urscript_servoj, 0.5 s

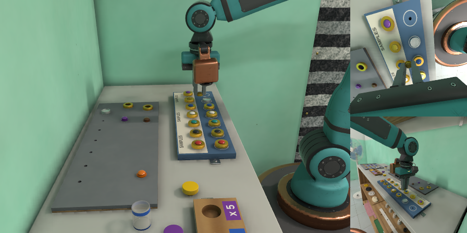R joints -1 -16 126 0 70 -99, 472 12 71, 0 1 -100, -98 -18 0, 15. Camera 401 948 414, 14 -90 -42, -99 -15 -2
servoj([-0.0248, -0.2785, 2.2052, 0.0086, 1.2134, -1.7336])
rq_move(219)

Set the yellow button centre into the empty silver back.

servoj([0.1039, -0.3060, 2.2431, -0.0018, 1.2037, -1.8588])
rq_move(231)
